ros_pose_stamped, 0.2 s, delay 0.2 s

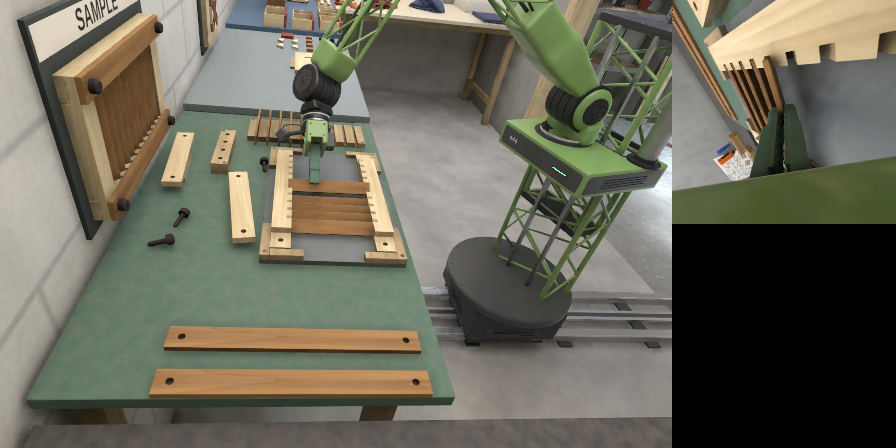R 919 120 41, 19 68 -70, -19 -68 -71, 5. Base. Camera 1204 899 564, -33 -73 -60, -94 34 11
pose: {position: {x: 0.9187, y: 0.1205, z: 0.0409}, orientation: {x: -0.914, y: 0.126, z: -0.052, w: 0.382}}
gripper: {position: 0.0048}
base: {forward: 0.0000, left: 0.0000, turn_left: 0.000}

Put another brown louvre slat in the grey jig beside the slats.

pose: {position: {x: 0.9227, y: 0.1340, z: 0.0265}, orientation: {x: -0.915, y: 0.126, z: -0.052, w: 0.379}}
gripper: {position: 0.0000}
